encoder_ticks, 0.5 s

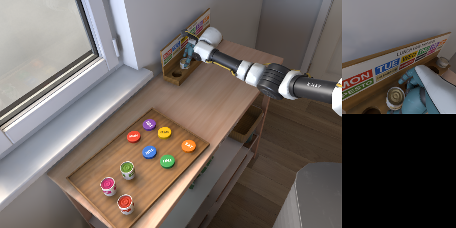R joints 43 45 46 15 -53 66, 537 -725 66, 45 7 -89, 15 -99 0, 43, tips 14 7 124, 15 85 126, 6 44 68, -10 40 59, -21 39 54. Torso joints 336. Base. Camera 380 315 848, 16 -66 -74, -99 -15 -8
2534,2563,2567,2220,1442,2797,43,14,7,124,15,85,126,6,44,68,-10,40,59,-21,39,54,336,0,0,2048

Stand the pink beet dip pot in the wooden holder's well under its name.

2419,2561,2826,2267,1324,2827,42,15,8,124,15,86,126,6,44,74,-10,41,63,-21,39,57,336,0,0,2048
